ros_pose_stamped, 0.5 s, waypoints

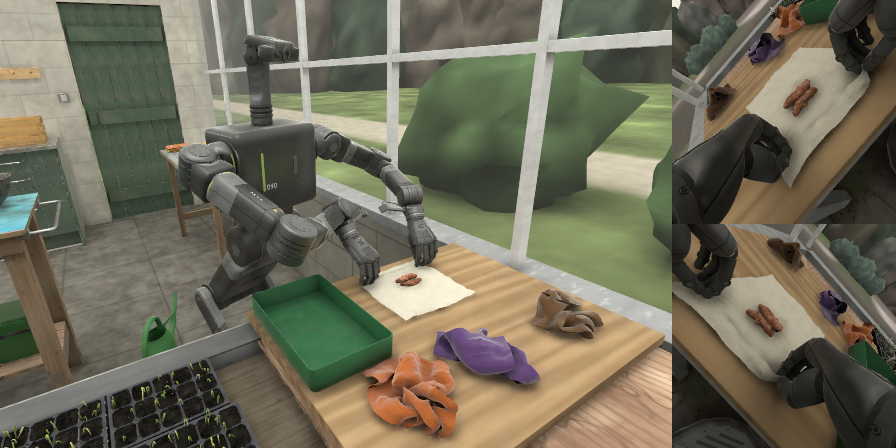R 295 122 785, 0 0 -100, 100 0 0, 0, tips 16 46 120, 20 58 124, 4 56 123, -12 55 122, -28 57 109. L 349 310 785, 0 0 -100, -84 54 0, 0, tips 15 -49 119, 21 -56 124, 4 -56 123, -13 -57 121, -28 -59 109. Base. Camera 983 -700 1379, -66 66 -36, 72 69 -4
right_pose: {position: {x: 0.2949, y: 0.1223, z: 0.7855}, orientation: {x: -0.708, y: -0.706, z: -0.001, w: 0.002}}
right_gripper: {position: 0.0000}
right_thumb: {thumb_x: 0.0155, thumb_y: 0.0457, thumb_z: 0.1200}
right_index: {index_x: 0.0203, index_y: 0.0575, index_z: 0.1242}
right_middle: {middle_x: 0.0037, middle_y: 0.0557, middle_z: 0.1235}
right_ring: {ring_x: -0.0124, ring_y: 0.0551, ring_z: 0.1219}
right_little: {little_x: -0.0276, little_y: 0.0572, little_z: 0.1092}
left_pose: {position: {x: 0.3487, y: 0.3099, z: 0.7851}, orientation: {x: 0.482, y: -0.876, z: 0.002, w: 0.000}}
left_gripper: {position: 0.0000}
left_thumb: {thumb_x: 0.0149, thumb_y: -0.0492, thumb_z: 0.1189}
left_index: {index_x: 0.0206, index_y: -0.0559, index_z: 0.1237}
left_middle: {middle_x: 0.0043, middle_y: -0.0556, middle_z: 0.1228}
left_ring: {ring_x: -0.0127, ring_y: -0.0569, ring_z: 0.1213}
left_little: {little_x: -0.0279, little_y: -0.0588, little_z: 0.1094}
base: {forward: 0.0000, left: 0.0000, turn_left: 0.000}

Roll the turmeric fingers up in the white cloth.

right_pose: {position: {x: 0.2953, y: 0.1222, z: 0.7852}, orientation: {x: -0.708, y: -0.706, z: 0.000, w: 0.002}}
right_thumb: {thumb_x: 0.0188, thumb_y: 0.0659, thumb_z: 0.1104}
right_index: {index_x: 0.0198, index_y: 0.0413, index_z: 0.1185}
right_middle: {middle_x: 0.0045, middle_y: 0.0486, middle_z: 0.1210}
right_ring: {ring_x: -0.0124, ring_y: 0.0517, ring_z: 0.1219}
right_little: {little_x: -0.0273, little_y: 0.0538, little_z: 0.1092}
left_pose: {position: {x: 0.3490, y: 0.3101, z: 0.7852}, orientation: {x: 0.482, y: -0.876, z: 0.003, w: 0.000}}
left_gripper: {position: 0.0003}
left_thumb: {thumb_x: 0.0147, thumb_y: -0.0448, thumb_z: 0.1243}
left_index: {index_x: 0.0215, index_y: -0.0517, index_z: 0.1255}
left_middle: {middle_x: 0.0043, middle_y: -0.0510, middle_z: 0.1255}
left_ring: {ring_x: -0.0127, ring_y: -0.0487, ring_z: 0.1215}
left_little: {little_x: -0.0272, little_y: -0.0496, little_z: 0.1095}
base: {forward: -0.0001, left: -0.0001, turn_left: 0.001}
